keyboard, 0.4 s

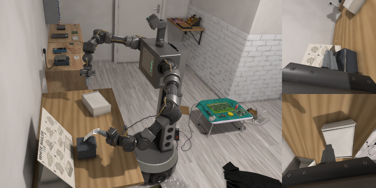R -346 969 1626, 1 95 -30, 82 17 54, 0. L -168 984 1097, -83 14 54, 20 98 6, 0. Base. Camera 1139, 4 53 85, 100 -8 0

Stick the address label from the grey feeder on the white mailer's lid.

L> a16 r13 w107 q3
